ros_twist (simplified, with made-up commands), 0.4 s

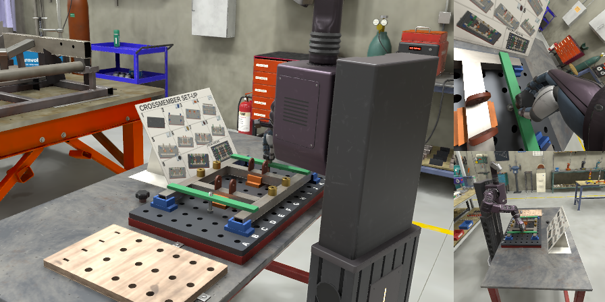R 425 -267 97, 0 -1 -100, 82 -57 1, 30, tips 11 18 104, 20 60 105, 5 61 105, -9 35 47, -18 35 43. Base. Camera -581 863 588, 70 -65 -31, -67 -74 3

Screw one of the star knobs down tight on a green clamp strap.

twist: {linear: {x: 0.001, y: -0.001, z: 0.001}, angular: {x: 0.01, y: 0.00, z: 0.03}}
gripper: {position: 0.028}
thumb: {thumb_x: -0.018, thumb_y: -0.087, thumb_z: 0.031}
index: {index_x: 0.004, index_y: 0.048, index_z: 0.014}
middle: {middle_x: 0.002, middle_y: 0.046, middle_z: 0.018}
ring: {ring_x: 0.000, ring_y: 0.000, ring_z: 0.000}
little: {little_x: 0.000, little_y: 0.000, little_z: 0.000}
cmd_vel: {linear: {x: 0.000, y: 0.000}, angular: {z: 0.000}}
